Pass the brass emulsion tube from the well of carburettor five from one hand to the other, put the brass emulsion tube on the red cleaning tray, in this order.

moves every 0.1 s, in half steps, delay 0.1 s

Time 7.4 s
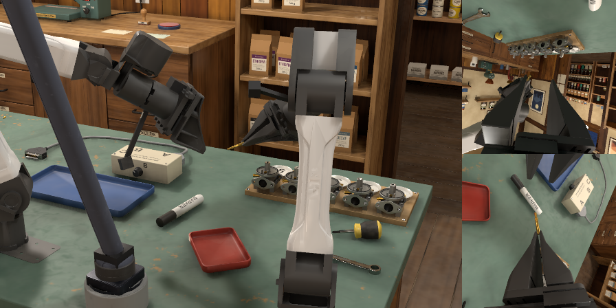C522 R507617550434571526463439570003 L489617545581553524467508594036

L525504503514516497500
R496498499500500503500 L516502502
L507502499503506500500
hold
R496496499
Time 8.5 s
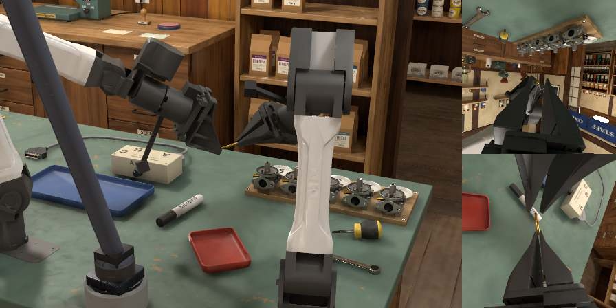C522 R504617550432569526466439572003 L498618547586547520477500597020

L523488509
L514490506501502496500
hold
hold
L501500501500500500500
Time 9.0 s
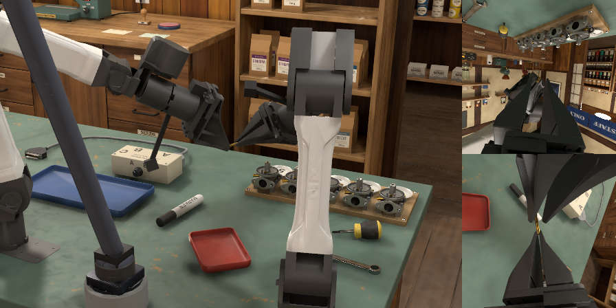C522 R504617550432569526466439572003 L501616548587544520478500598020

hold
L501502501500500500496
L500504500
L499504499500500500484
L497506500
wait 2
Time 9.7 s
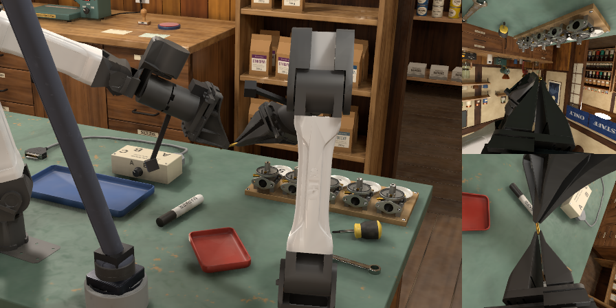C522 R504617550432569526466439572003 L501616547588544520478500598003

hold
hold
R497496500501500501524
hold
hold
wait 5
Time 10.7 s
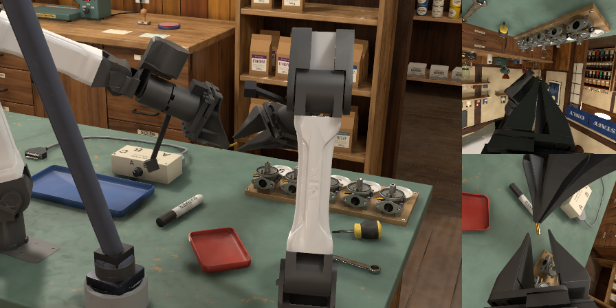C522 R504617550432569526466439572027 L501616547588544520478500598003

R507488499501500501517
R525476497501504501500
R547468499501510501530
R571470500501518501500
R582476498503524500500 L496512487501502504500
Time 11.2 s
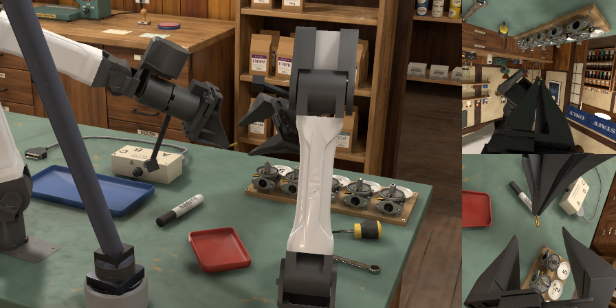C522 R512613550433568530471439574074 L501616547588544520478500598003

R583478493503528500500 L493522465500506511500
R575482491501526501500 L491536439497512520500
R567488491500524500500 L489550421497516525500
R558494490500520500500 L489560412497518528500
R550496490500516500500 L489566412498520530500
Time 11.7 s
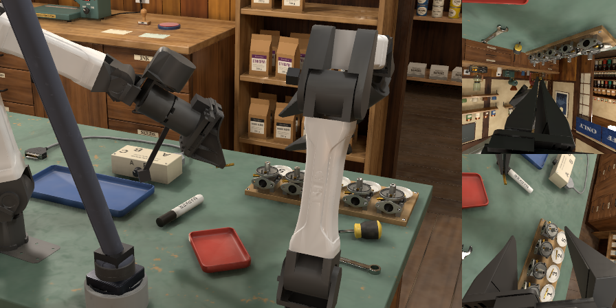C522 R529610549441568543485439577074 L499624535582556512487499599003

R537496492499512501500 L492566421497520528500
L495566435498518527500
R506496497 L495562452498514521500
L496560465498512518500
L496554476497510517500
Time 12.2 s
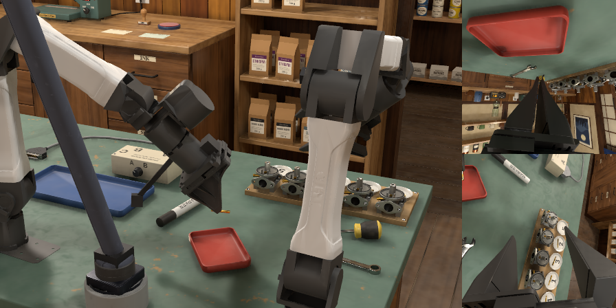C522 R535610548443569546490439579074 L497640520570572500501499600003

L496548487498510516500
L499534493500508511500
hold
L501504499
hold
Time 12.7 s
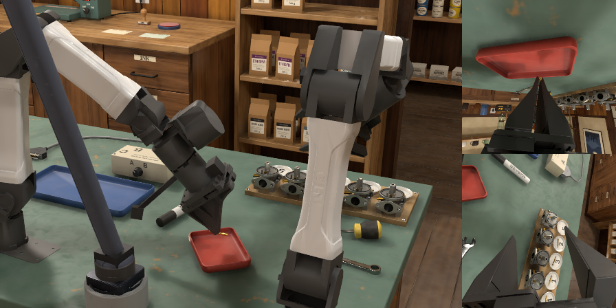C522 R535610548443569546490439579074 L496648517563578496507500600003

hold
L500510497496500501500
L499522496493500501500
L496528493490500501500
L493530496490500501500
L496528499491500503500
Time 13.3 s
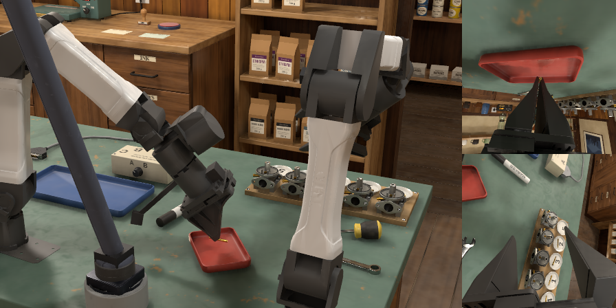C522 R535610548443569546490439579074 L496651516562578493507504600003

L499526499493498501500
L500520500494498503500
L499516499496500501500
L496514499497500503500
hold
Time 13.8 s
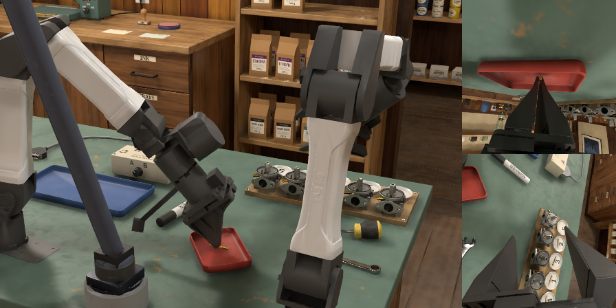C522 R535610548443569546490439579074 L497654516563577489506509599003

hold
L493514501499500504512
hold
L492514500
hold
L493502501
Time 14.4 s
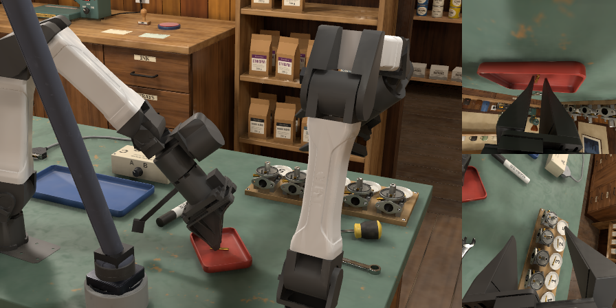C522 R535610548443569546490439579074 L496655516563577489507509599015

L494480500
L489456500499500504515
L484432504
L476422504500500497533
L463424505
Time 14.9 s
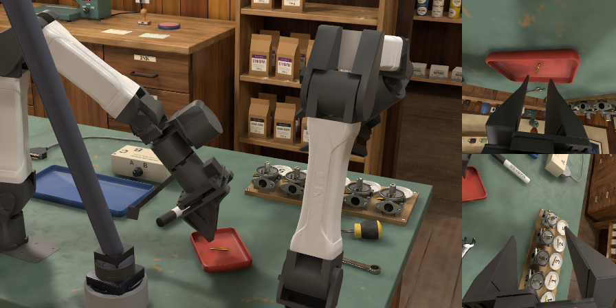C522 R535610548443569546490439579074 L493645517561578489506509599053

L455434505499500499522
L452444508
L455454508
L460460508
L469470505
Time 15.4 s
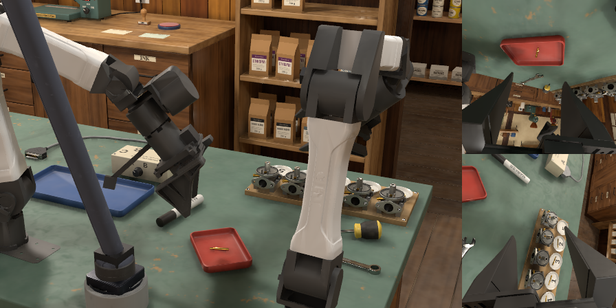C522 R535610548443569546490439579074 L483634518561578489506510599075

hold
hold
hold
hold
hold
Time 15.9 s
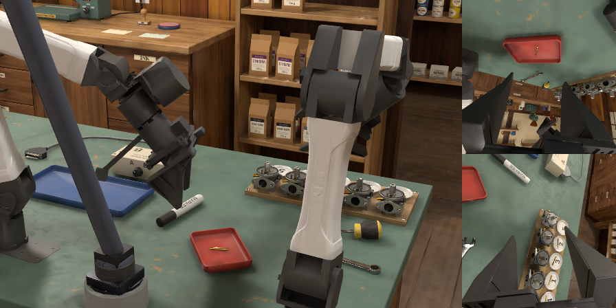C522 R535610548443569546490439579074 L480631518562578489506510599075

hold
hold
hold
hold
hold
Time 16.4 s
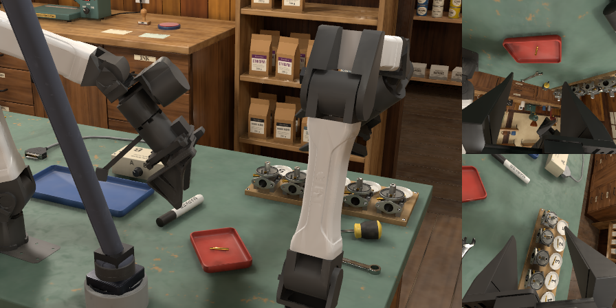C522 R535610548443569546490439579074 L480631518562578489506510599075

done
